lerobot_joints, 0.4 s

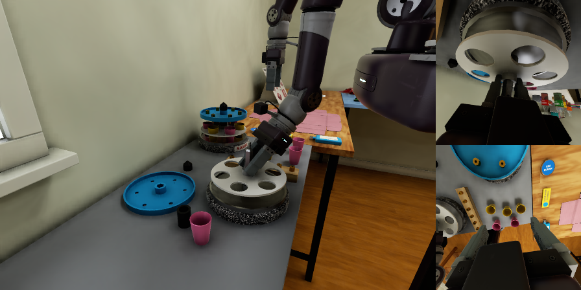R joints 25 16 33 101 0 30 -25, 379 -342 260, 0 0 -100, 0 -100 0, 94. L joints -55 49 42 86 -81 40 -5, 357 13 97, 48 42 -77, -65 76 1, 31. Torso joints 868. Base. Camera 209 515 370, 39 -84 -38, -91 -42 -1
{"right_j1.pos": 25.5, "right_j2.pos": 16.2, "right_j3.pos": 32.8, "right_j4.pos": 101.2, "right_j5.pos": -0.1, "right_j6.pos": 29.9, "right_j7.pos": -25.4, "right_grip.pos": 100, "left_j1.pos": -54.9, "left_j2.pos": 48.9, "left_j3.pos": 42.1, "left_j4.pos": 86.0, "left_j5.pos": -80.8, "left_j6.pos": 40.0, "left_j7.pos": -4.8, "left_grip.pos": 33, "t1.pos": 868.5, "forward.pos": 0.0, "left.pos": 0.0, "turn_left.pos": 0.0}

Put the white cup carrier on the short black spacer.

{"right_j1.pos": 25.5, "right_j2.pos": 16.3, "right_j3.pos": 32.7, "right_j4.pos": 101.1, "right_j5.pos": -0.1, "right_j6.pos": 29.9, "right_j7.pos": -25.4, "right_grip.pos": 100, "left_j1.pos": -54.9, "left_j2.pos": 50.1, "left_j3.pos": 42.2, "left_j4.pos": 85.0, "left_j5.pos": -80.9, "left_j6.pos": 40.0, "left_j7.pos": -4.7, "left_grip.pos": 51, "t1.pos": 868.5, "forward.pos": -0.3, "left.pos": 0.1, "turn_left.pos": 0.0}
